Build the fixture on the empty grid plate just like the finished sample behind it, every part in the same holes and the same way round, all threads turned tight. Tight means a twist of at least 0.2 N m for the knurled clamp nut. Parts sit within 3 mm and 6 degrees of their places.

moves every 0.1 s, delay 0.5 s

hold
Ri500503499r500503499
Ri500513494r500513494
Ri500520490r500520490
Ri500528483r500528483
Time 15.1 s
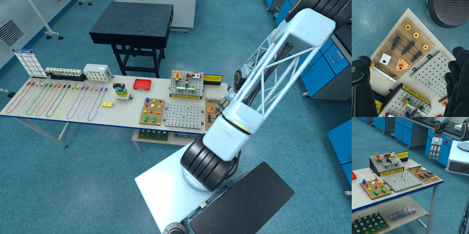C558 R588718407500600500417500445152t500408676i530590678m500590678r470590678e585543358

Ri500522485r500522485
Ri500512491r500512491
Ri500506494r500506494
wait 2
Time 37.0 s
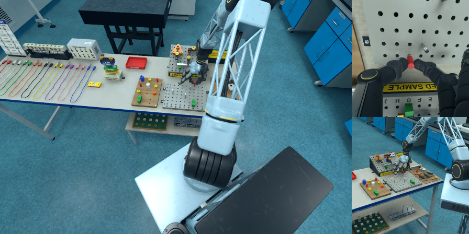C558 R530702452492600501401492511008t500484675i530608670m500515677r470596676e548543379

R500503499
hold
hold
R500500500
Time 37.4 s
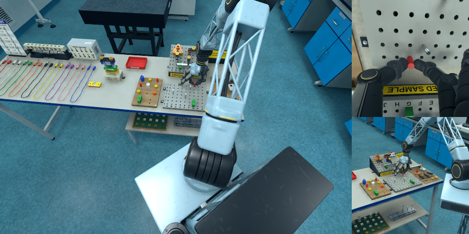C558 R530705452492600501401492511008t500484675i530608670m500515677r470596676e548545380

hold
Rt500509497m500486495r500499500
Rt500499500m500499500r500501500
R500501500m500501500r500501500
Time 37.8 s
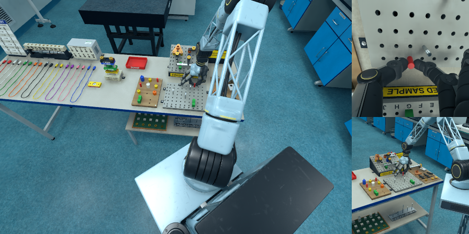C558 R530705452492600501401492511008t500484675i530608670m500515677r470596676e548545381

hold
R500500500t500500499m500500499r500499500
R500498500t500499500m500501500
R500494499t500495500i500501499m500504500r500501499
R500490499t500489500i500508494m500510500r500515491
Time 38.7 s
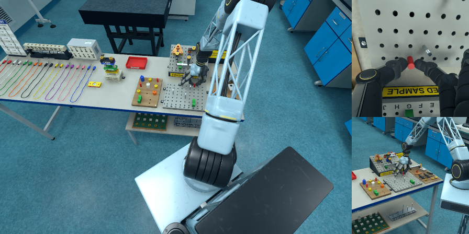C558 R530705452492600501401492511013t500482675i530608670m500518677r470596676e548545380

R450482501500495500500i500509493r500506495
R441490501500493499500r500503497
R437497501499491499500r500503497
R436499501500489499500
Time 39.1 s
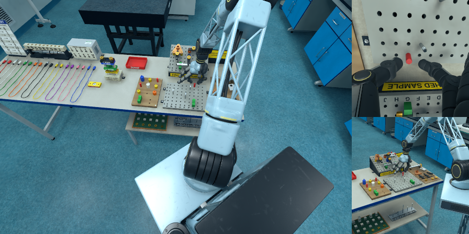C558 R528697452492600501401491511033t500471675i530615665m500527678r470616664e546539376

R436500501500488500500
R436500500500488500500
R437500500500488499500
R437500501500488499500
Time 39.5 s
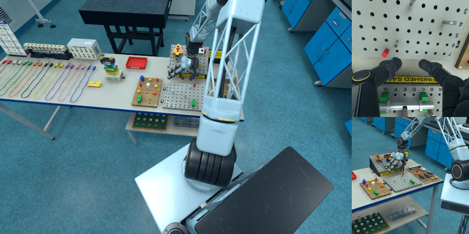C558 R508691452492600500400492503034t500471675i530624658m500527678r470623658e534537377

R436500500501488500500
R436500500501488500500
R437500501501489500500
R437500501500490500500
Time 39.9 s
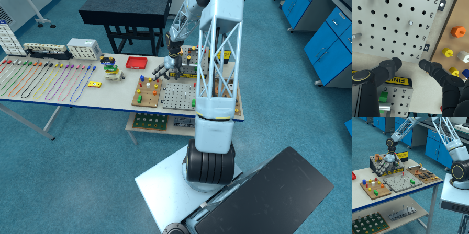C558 R479691452494600499401493484034t500471675i530624657m500527678r470625657e521540380

R441504501500492500500
R448509500501494500500
R462515500501496500500
R477520500
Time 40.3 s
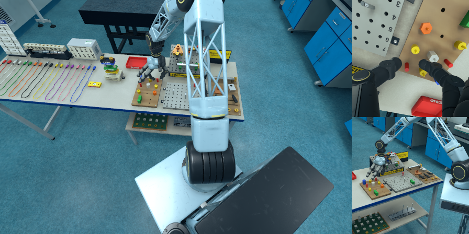C558 R453691453495600498405494468034t500471675i530624657m500527678r470625657e507545383

R490517501
R497510500
hold
hold
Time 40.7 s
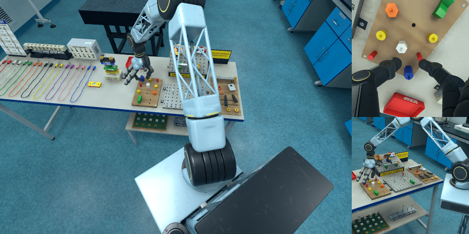C558 R433694453496600498409495460034t500471675i530624657m500527678r470625657e495552386

hold
R501506500t500501500
R502512500t500504501m500496501
R502515500
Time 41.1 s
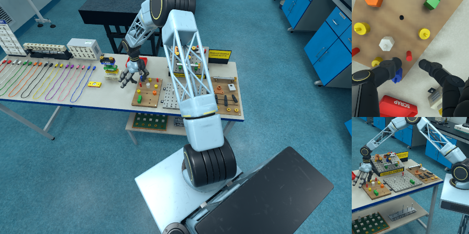C558 R430699453495600498409495459034t500471675i530624657m500527678r470625657e493555388

R501513501t500504500m500496500
R500509500t500505500m500494500
R500506500t500506500m500494500
R500503500m500495500
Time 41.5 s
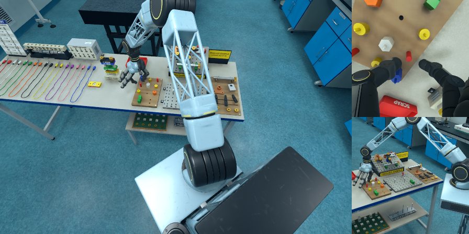C558 R430701453495600498409495459032t500471676i530624657m500527678r470625657e492556389

Rt500505500m500494500
Rt500505500m500494500
Rt500505500m500494500
R500499500t500501499m500498499
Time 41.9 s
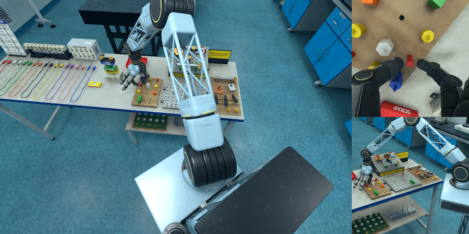C558 R430705453495600498409495459023t500476676i530624657m500521678r470625657e492559390

R500496500t500507497i500499501m500488495r500497503
R500489500t500514494i500495504m500478489r500493506
R501481499t500519491i500492507m500471485r500493506
R505470499t500518492i500492506m500473486r500492506
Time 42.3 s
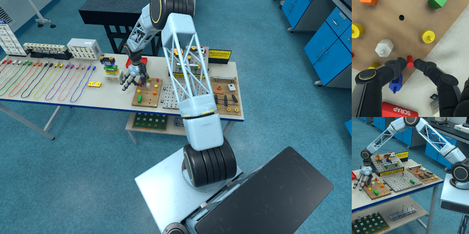C558 R430706453495600498409495459011t500481676i530624657m500516679r470625657e492559390

R512462499t500518492i500492506m500472486r500492506
R528460498499499500500i500492506r500492506
R545464496i500492505r500492505
R559476495499498500500i500492505r500492505
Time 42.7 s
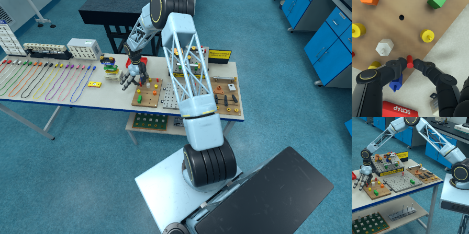C558 R430703453495600498409495459008t500482676i530621660m500514678r470621661e493557389

R565487495500498500500i500493505r500492505
R568496494499497500500i500492505r500492505
R568498494499497500500i500495503r500493504
R568499494499497499500i500501499
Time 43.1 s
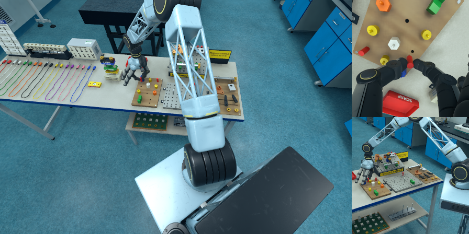C558 R441687452495600498409495458008t500483675i530611668m500514678r470610668e502546383

R568500494500496499500i500501499
R567500494500496499500i500499500r500498501
R568500495500496500500
R568500494499496500500i500496502r500498501
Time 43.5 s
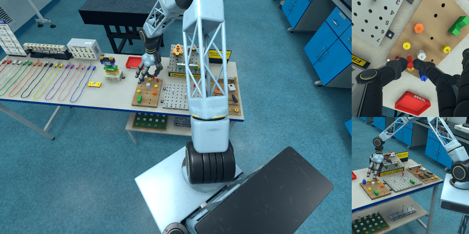C558 R464683450495600498411494455007t500483675i530603673m500514678r470602673e518538378

R568500494499497500500
R567500494500497499500i500496502
R567502495500497499500
R565509494500497499500
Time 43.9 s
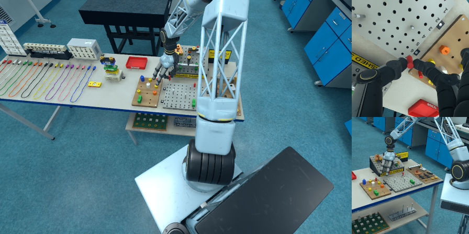C558 R491683448495600498413495451007t500483675i530601673m500514678r470599675e533534373

R561518495500498500500
R548527496500499500500
R534532497
R517532498
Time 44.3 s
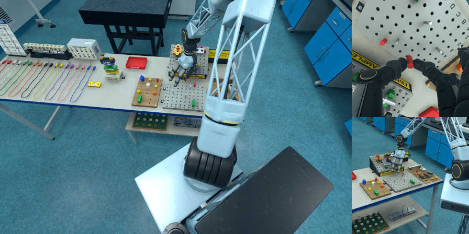C558 R518683445495600498416495446007t500483675i530598675m500514678r470597676e548532368

R507526499
R501514500
hold
R500500500
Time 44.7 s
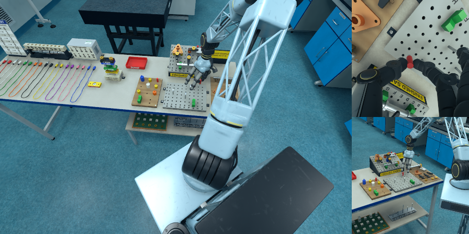C558 R542693443495600497417494444007t500483675i530597676m500514678r470597676e559537369

hold
hold
R500500500499499500500
R500500500498499501500
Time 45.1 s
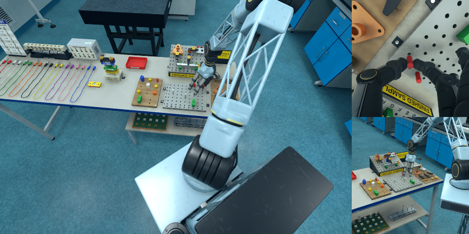C558 R544700443495600497417495444007t500483675i530597676m500514678r470597676e561541373

R500502500498500501500
R500504500
R499505500
R499506500
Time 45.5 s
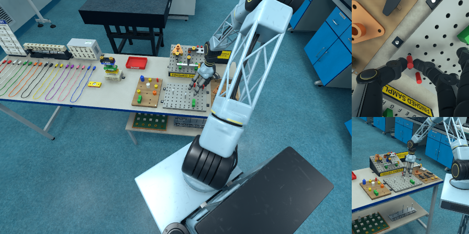C558 R544700443495600496418494444007t500483675i530597676m500514678r470597676e561542373

R500506500
R500506500
R500505500
R500506500
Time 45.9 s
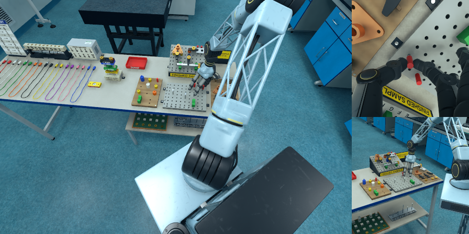C558 R544702443495600495417493444007t500483675i530597676m500514678r470597676e562543374

R501505499
hold
hold
R500500500
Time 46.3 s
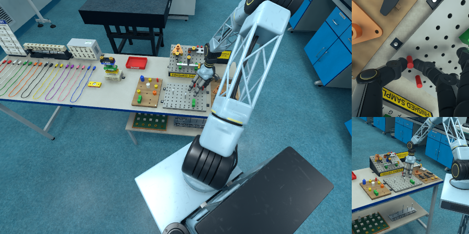C558 R544704443495600495417493444007t500483675i530597676m500514678r470597676e562545375

hold
Rt500513495i500499500m500478490
R500501500t500505498m500492497
Rt500499500i500501500m500500501
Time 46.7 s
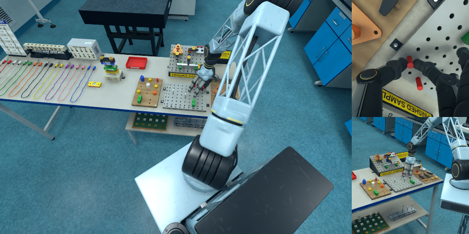C558 R544705443495600495417493444007t500483675i530597676m500514678r470597676e562545376

Ri500501500m500501500
Rt500499500
R500500499t500499500m500500499
R500497499t500497500m500502499
R500492500t500492500i500509495m500508500r500509495
R499486501t500488500i500516491m500512500r500516490
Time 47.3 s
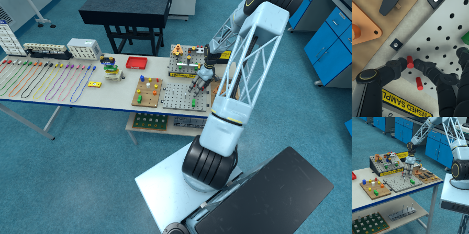C558 R544706443495600495417493444011t500481675i530597676m500516679r470597676e562545376

R495478502t500491500i500520487m500510500r500516490
R488473503t500495500i500517487m500505500r500516489
R473473506500499500500i500510491r500513490
R459477511i500510492r500510492
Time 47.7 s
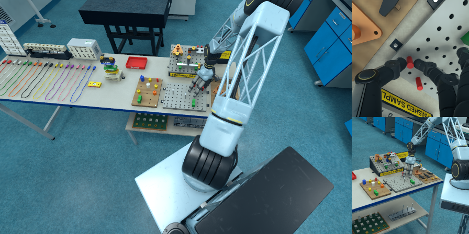C558 R544704443495600495417493444016t500479675i530598675m500518678r470599675e562545375

R447486514500498500500i500509492
R441493516500497500500i500509493
R439499515500495500500i500505496
R439500516501495499500r500501499
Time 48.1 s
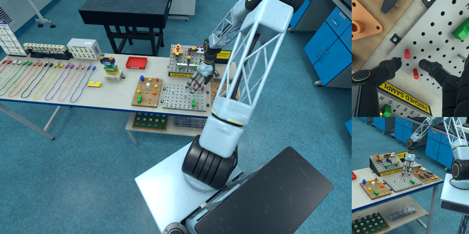C558 R539695444495600495418493444034t500470676i530616665m500527678r470618662e559539372

R439500516501495500500
R438500516501495500500
R439500516501495500500
R439500516501496500500i500502498
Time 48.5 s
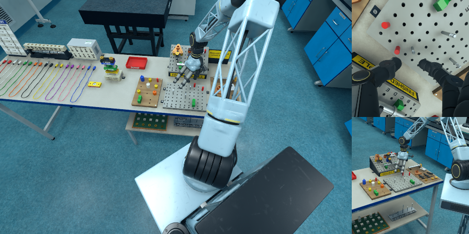C558 R517691450495600495420493440034t500470676i530624658m500527678r470624658e547540376

R439501516501496500500
R441502515501496500500
R448507513
R456512511501498500500
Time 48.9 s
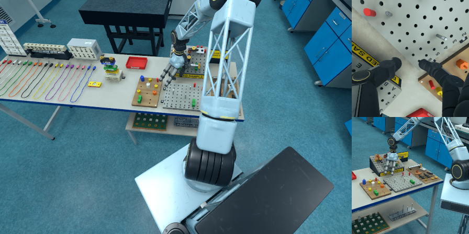C558 R492691457496600496424494435034t500470676i530623659m500527678r470625657e533544383

R472518508
R484520504
R495513501500500501500
R499505500
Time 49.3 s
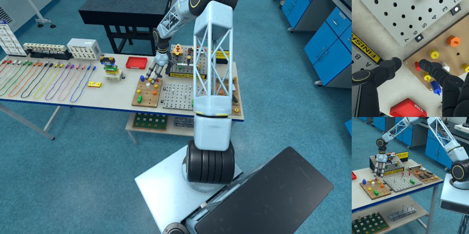C558 R467693463497600496428495431034t500470675i530623659m500527678r470625657e520551389

Ri500503497
hold
hold
R500506500t500503500i500502498m500497500
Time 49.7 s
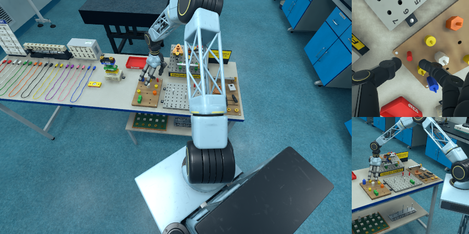C558 R460699465497600496428495430034t500470675i530623659m500527678r470625657e514558393

R500512500t500504500m500496500
R500515500m500496500
R500513501t500504500m500496500
R500509500501500500500t500504500m500496500
R500506500t500504500m500496500
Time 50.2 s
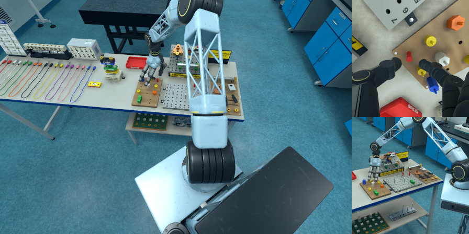C558 R460700465496600496428495430033t500470675i530622659m500527678r470625657e514558393

Rt500504500m500496500
R501501500t500504500m500496500
Rt500504500m500496500
Rt500504500m500496500
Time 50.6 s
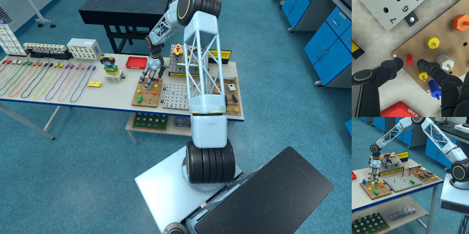C558 R460705465496600496428495430024t500475675i530622660m500522678r470625657e514561395

R500498500t500504500m500496500
R500496500t500501500m500495500
R500490500t500505498i500502498m500490496r500498502
R501483500t500512495i500498501m500480491r500493506
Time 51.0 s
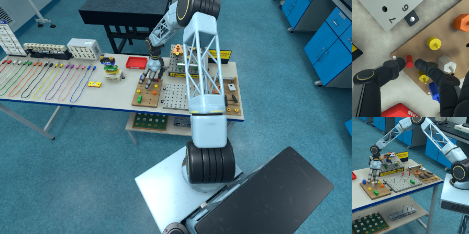C558 R460706465496600497428495430015t500480675i530622660m500517678r470625657e513561395

R503472499t500518492i500494505m500473486r500493506
R508465498i500493506r500492506
R522462495t500518492i500494504m500473486r500492506
R537465492499499500500i500495503r500492506
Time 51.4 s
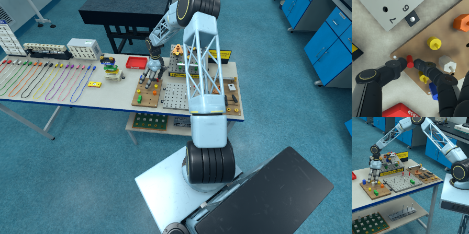C558 R460704465496600497428495430010t500481676i530621660m500515678r470624657e514560394

R552473491499498500500i500495503r500492505
R559483490499497500500i500493504r500492505
R562493489499496500500i500492505r500492505
R562498488499495500500i500493504r500492505
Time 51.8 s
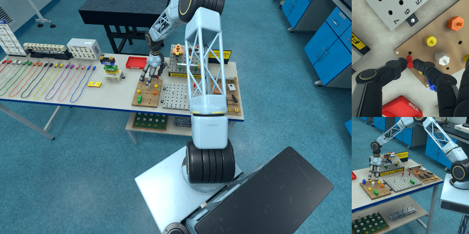C558 R464691465496600497428495430008t500483675i530613667m500513677r470615664e518552389

R563500488499494500500i500494503r500492504
R563500489500494499500
R563501489500495499500i500497501r500496502
R561504488499495500500i500496501r500496502
